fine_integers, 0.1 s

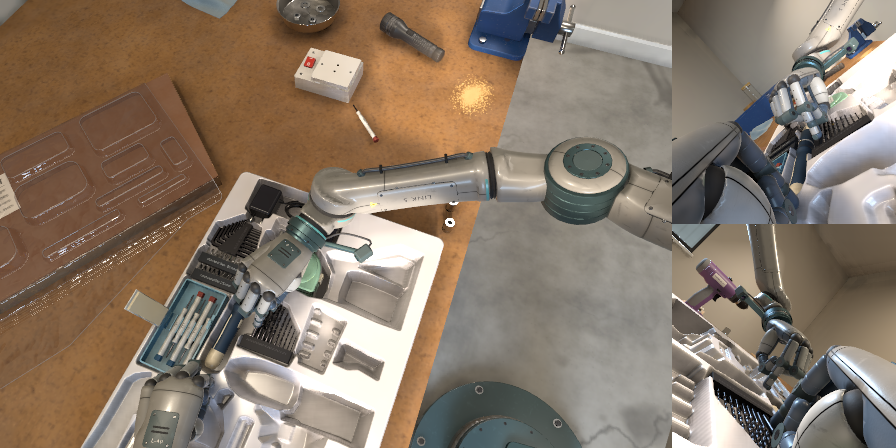R 639 92 74, 8 65 -75, 7 75 66, 0, tips 21 45 80, 17 51 120, 6 37 88, -8 32 78, -20 32 71. L 645 204 78, 21 -40 -89, -39 80 -45, 0, tips 22 -45 80, 18 -46 118, 6 -36 86, -9 -32 78, -20 -32 71. Camera 440 162 738, 25 -36 -90, -84 -54 -2
63873,9243,7388,1424,28903,10870,0,2140,4510,7978,1748,5117,11951,596,3696,8773,-840,3159,7807,-1967,3200,7075,64462,20422,7802,-6587,28703,-6813,0,2160,-4499,7979,1839,-4621,11771,616,-3640,8632,-906,-3164,7808,-1967,-3179,7121

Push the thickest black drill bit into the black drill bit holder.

64106,9708,6081,1447,28988,10796,0,2075,4492,8012,1848,4717,11851,611,3667,8695,-837,3155,7793,-1975,3230,7045,64498,20797,6156,-6623,28860,-6606,0,2109,-4520,7954,2027,-3646,11287,612,-3638,8725,-911,-3160,7789,-1957,-3182,7146
